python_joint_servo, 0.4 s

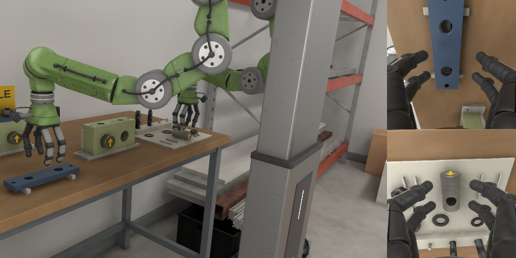R joints 6 -36 68 68 139 125 39, 411 -221 66, 1 5 -100, -2 100 5, 53, tips 18 -35 146, 18 34 146, -18 35 146, -18 -35 147. L joints 31 -9 51 62 133 130 -78, 436 414 68, 0 0 -100, 100 0 0, 70, tips 18 44 147, 18 -42 147, -18 -42 147, -18 43 147. Torso joints 827. Base. Camera -428 957 426, 54 -80 -25, -81 -58 9
right.servo_j([0.111, -0.625, 1.193, 1.190, 2.425, 2.185, 0.685])
right.gripper.move(0.053)
right.move_thumb(0.018, -0.035, 0.146)
right.move_index(0.018, 0.034, 0.146)
right.move_middle(-0.018, 0.035, 0.146)
right.move_ring(-0.018, -0.035, 0.147)
left.servo_j([0.548, -0.165, 0.885, 1.080, 2.328, 2.260, -1.358])
left.gripper.move(0.070)
left.move_thumb(0.018, 0.044, 0.147)
left.move_index(0.018, -0.042, 0.147)
left.move_middle(-0.018, -0.042, 0.147)
left.move_ring(-0.018, 0.043, 0.147)
torso.move(0.827)
base.move(0.000, 0.000, 0.000)

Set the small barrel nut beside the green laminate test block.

right.servo_j([0.108, -0.578, 1.110, 1.164, 2.468, 2.108, 0.731])
right.move_thumb(0.018, -0.034, 0.146)
right.move_index(0.018, 0.035, 0.146)
right.move_middle(-0.018, 0.036, 0.146)
left.move_thumb(0.018, 0.043, 0.147)
left.move_index(0.018, -0.043, 0.147)
left.move_middle(-0.018, -0.043, 0.147)
